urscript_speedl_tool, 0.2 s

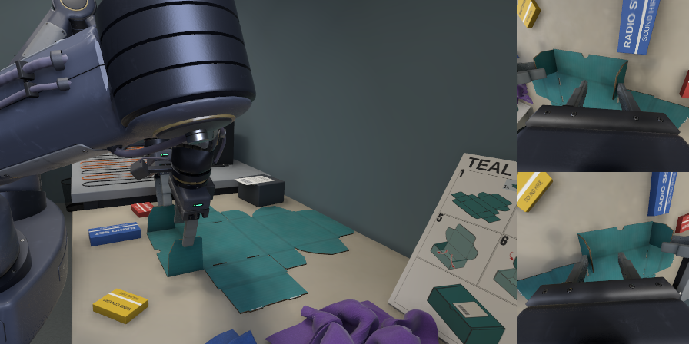R -138 265 613, -17 93 32, -44 -36 82, 56. L -219 263 767, 18 93 -33, -44 37 82, 56. Base. Camera 350, 1 23 97, 100 -4 0

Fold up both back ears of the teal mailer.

speedl(in_tool([-0.097, -0.101, -0.129, 0.37, -0.01, 0.00]), a=5) # right
rq_move(126) # right
speedl(in_tool([-0.093, 0.100, -0.127, -0.40, 0.01, 0.00]), a=5) # left
rq_move(126) # left
set_base([0.000, 0.000, 0.00])
